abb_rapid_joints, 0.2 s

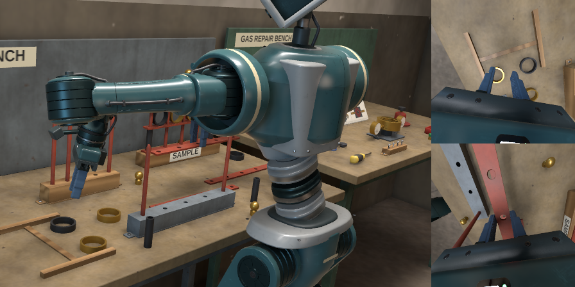R joints 85 39 -95 107 -96 84 -21, 430 -137 183, 0 0 -100, 100 -1 0, 30. L joints 86 76 -106 126 -114 80 114, 360 351 151, 11 18 -98, 87 -50 0, 34. Torso joints 434. Base. Camera -726 1133 700, 62 -73 -29, -73 -67 12
T_ROB_R: MoveAbsJ [85.0,38.8,-94.6,106.9,-95.9,83.8,-20.9], vmax, fine, tool0;
T_ROB_R: g_MoveTo 29.9;
T_ROB_L: MoveAbsJ [85.9,76.2,-105.5,125.7,-114.1,79.6,114.1], vmax, fine, tool0;
T_ROB_L: g_MoveTo 34.3;
Set_torso [434.0];
Set_base [0.0,0.0,0.0];

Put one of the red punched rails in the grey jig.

T_ROB_R: MoveAbsJ [88.4,37.8,-91.8,114.5,-92.0,87.8,-13.0], vmax, fine, tool0;
T_ROB_R: g_MoveTo 0.0;
Set_base [-0.2,-0.1,0.0];
